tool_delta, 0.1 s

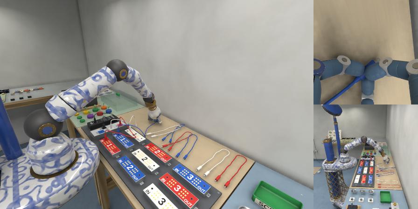R 14 535 1000, 24 88 41, 97 -23 -8, 6, tips 0 -11 131, 7 4 125, -11 9 131. Base. Camera 538, 1 37 93, 100 -1 0

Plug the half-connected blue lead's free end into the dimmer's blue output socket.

R501500499501500500494t500504498i501500503m506493495 B500500500
